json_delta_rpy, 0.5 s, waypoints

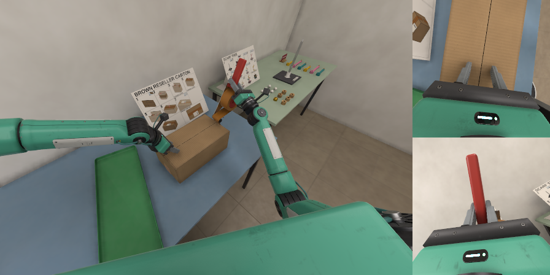R 767 -274 335, 86 32 40, 47 -80 -37, 22. L 571 47 155, 25 -44 -86, -87 -50 0, 46. Base. Head -11 49. Camera 131 -16 698, 65 -13 -75, -20 -98 0

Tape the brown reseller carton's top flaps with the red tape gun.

{"right": {"position": {"x": -11.2, "y": 21.4, "z": -17.8}, "rotation": {"roll": -0.9, "pitch": -0.6, "yaw": 0.3}, "grip": 0.00}, "left": {"position": {"x": -0.9, "y": 0.3, "z": -6.8}, "rotation": {"roll": 0.3, "pitch": 0.5, "yaw": 0.0}, "grip": 0.43}}
